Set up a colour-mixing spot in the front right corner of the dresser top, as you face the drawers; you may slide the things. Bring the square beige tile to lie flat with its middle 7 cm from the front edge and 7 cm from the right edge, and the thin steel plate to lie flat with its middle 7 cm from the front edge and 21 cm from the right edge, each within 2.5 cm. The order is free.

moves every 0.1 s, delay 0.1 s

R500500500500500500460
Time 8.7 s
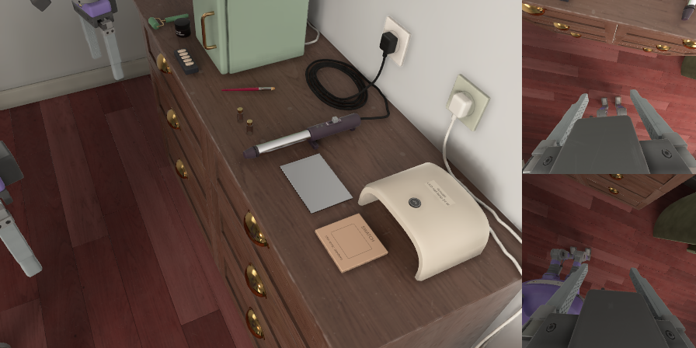C548 R431627331500600500565500424080e328565317 L429641446500600500565500424080e339602406

R503501501
R509503503501501498500
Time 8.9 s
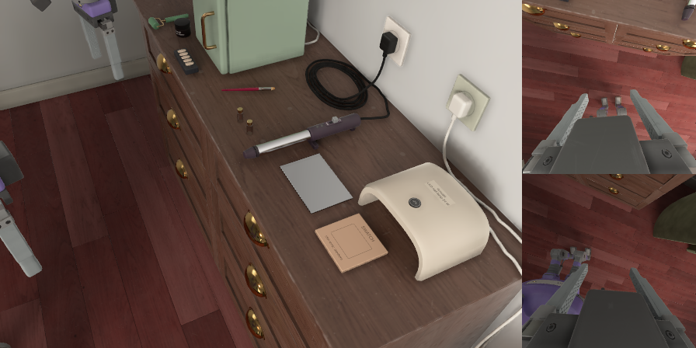C548 R431627331500600500565500424076e328565317 L429641446500600500565500424080e339602406

R517507506502502497500
R524510509502503496500
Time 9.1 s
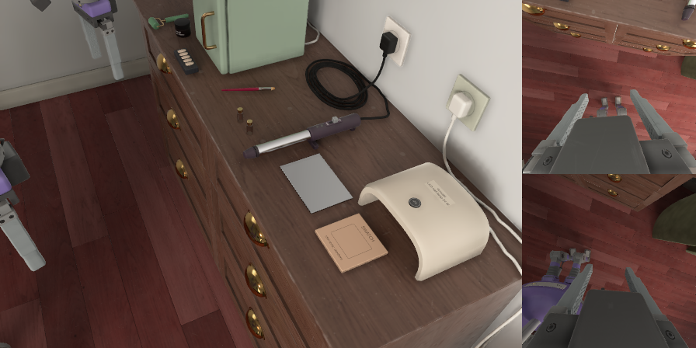C548 R433628332502600501564500423054e329565317 L429641446500600500565500424080e339601406

R533513512503504494500
R540515514503505493500
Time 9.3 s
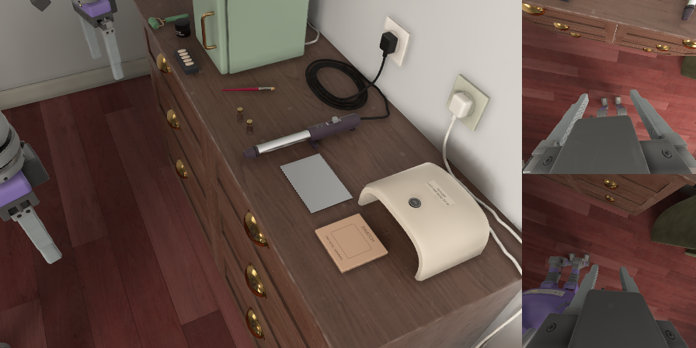C548 R439630334505600503562499422040e332565318 L429641446500600500565500424080e339601406

R543517515504506492500
R545518515504506492500
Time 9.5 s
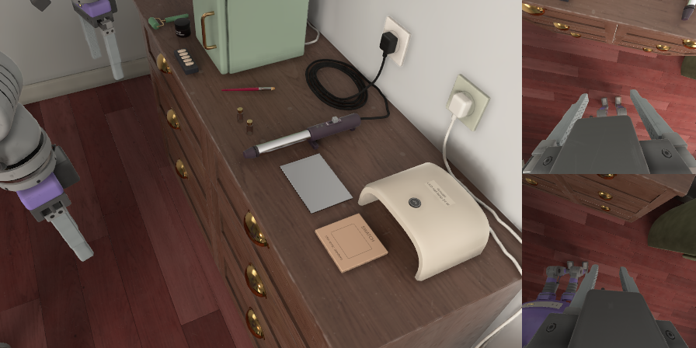C548 R448634338510599505559498419040e338565318 L429641446500600500565500424080e339601406

R545518515504505492500
R545518516504505492500
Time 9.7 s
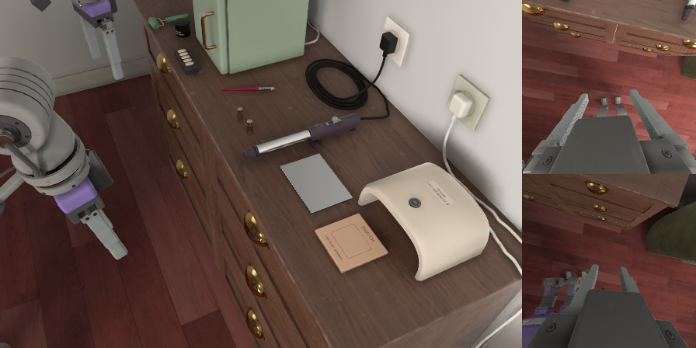C548 R458638341516598507555497417040e344566319 L429641446500600500565500424080e339601406

R544518516504506492500
R544518516504506491500
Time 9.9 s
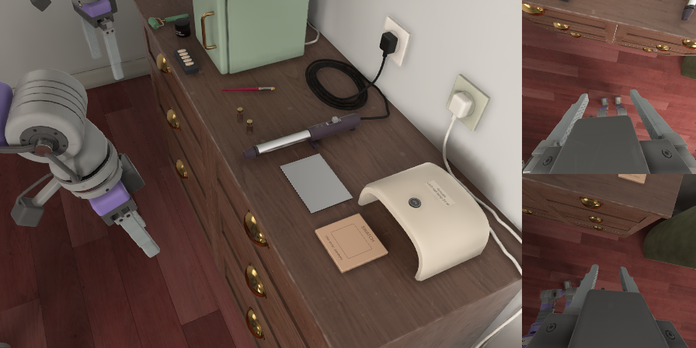C548 R468642345522597509552496414040e351567320 L429641446500600500565500424080e339601406

R544518515504505491500
R544518515504505492500
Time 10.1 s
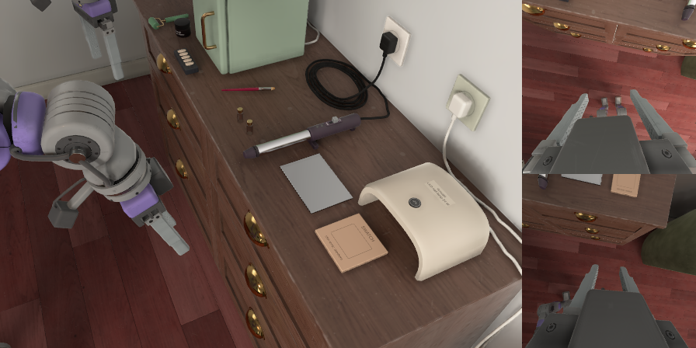C548 R480647349530595512547496412040e360570322 L429641446500600500565500424080e339601406

R545519516504506492500
R544519516504506492500
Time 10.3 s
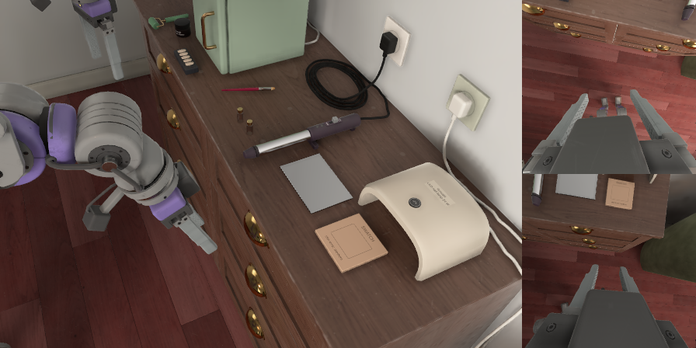C548 R487650352535593513544496410040e364571323 L429641446500600500565500424080e339601406

R544519515504505492500
R544519515504505491500
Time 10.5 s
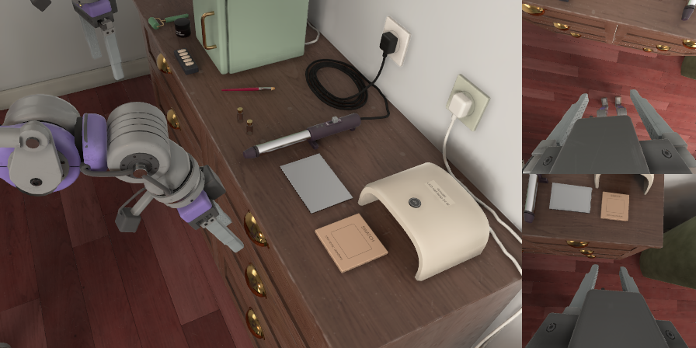C548 R497654355540590514540496408040e370575325 L429641446500600500565500424080e339601406

R543519515504506491500
R543520515504506492500
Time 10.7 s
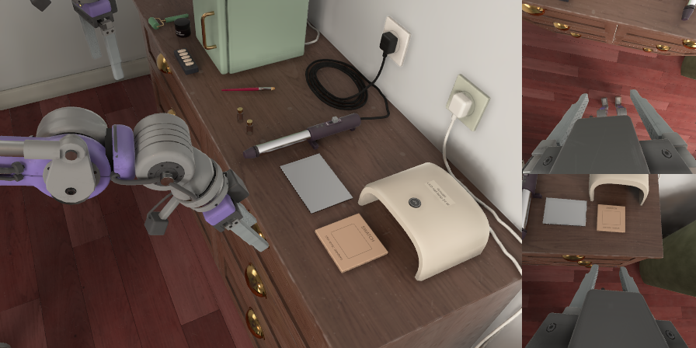C548 R507658359547587515536497407040e377579326 L429641446500600500565500424080e338601406

R543520515504505492500
R543520515504505492500
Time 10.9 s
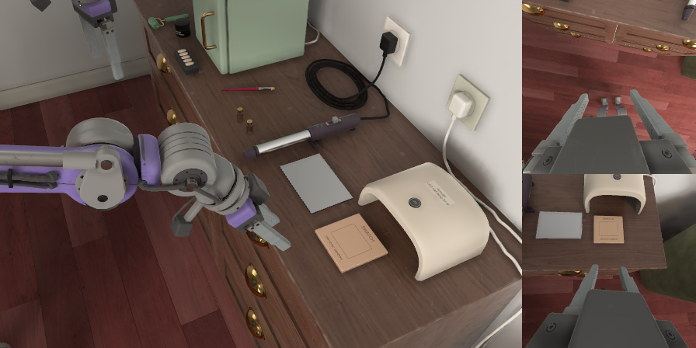C548 R519664363554583515530498405040e387587329 L429641446500600500565500424080e338601406

R543521515504505492500
R542521515503505493500
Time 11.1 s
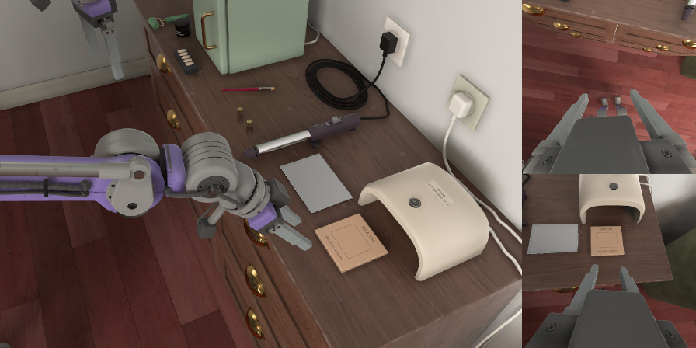C548 R526667366558580516527499404040e390590330 L429641446500600500565500424080e338601406

R537519514502503496500
R531517511
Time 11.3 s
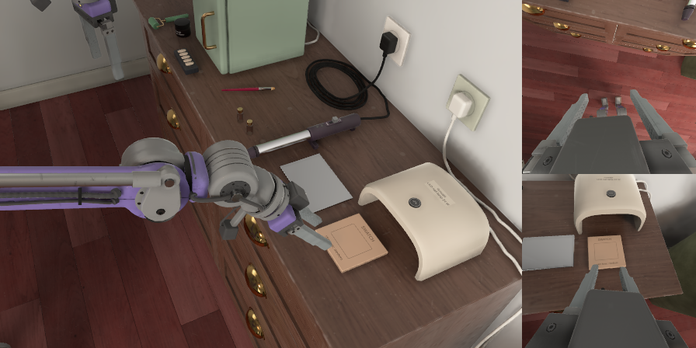C548 R535672369562577515524500403040e397598332 L429641446500600500565500424080e338601406

R523513508
R515509505
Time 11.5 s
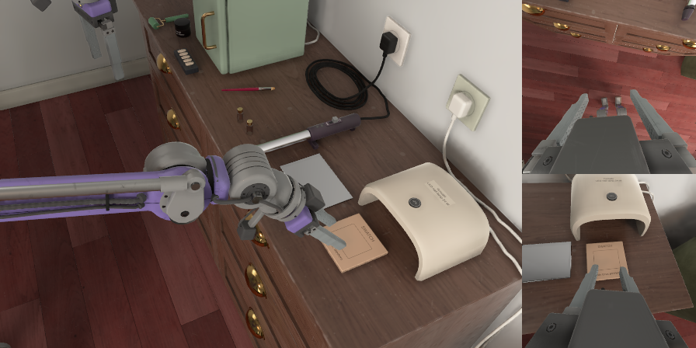C548 R541676371562577515524500403040e402607333 L429641446500600500565500424080e339601406

R508505503
hold
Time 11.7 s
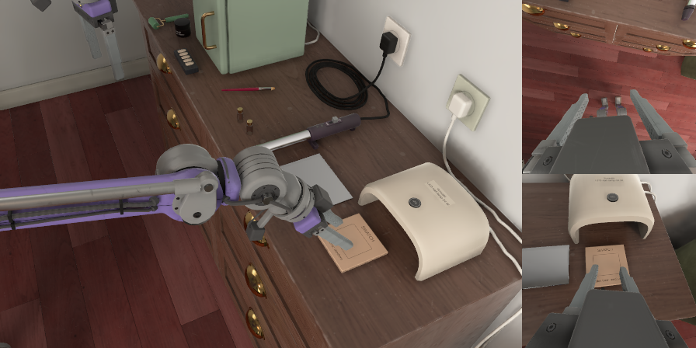C548 R543677372562577515524500403040e405613334 L429641446500600500565500424080e339601406

hold
hold
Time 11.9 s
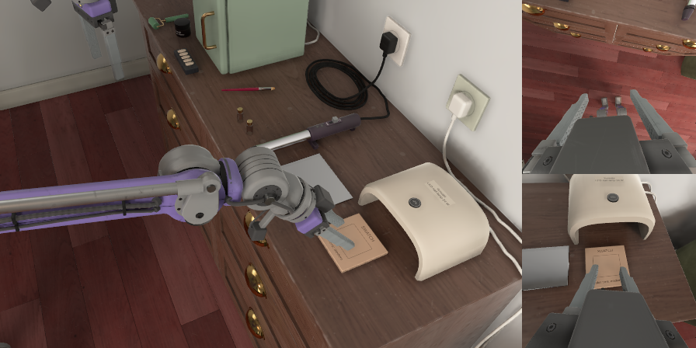C548 R544677372562577515524500403040e406614334 L429641446500600500565500424080e339602406

R500501500
R502503500
R502505501
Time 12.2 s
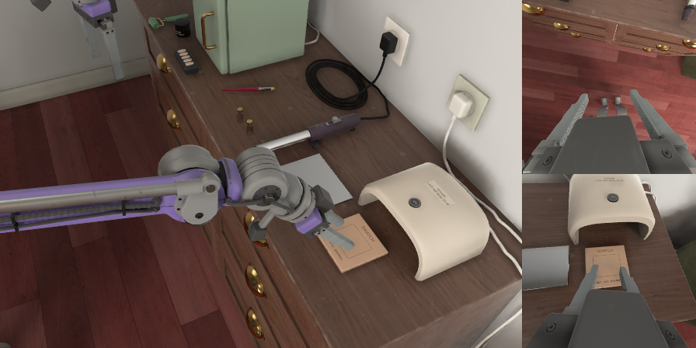C548 R544678372562577515524500403040e406614334 L429641446500600500565500424080e339602406

R502505501
R502505501
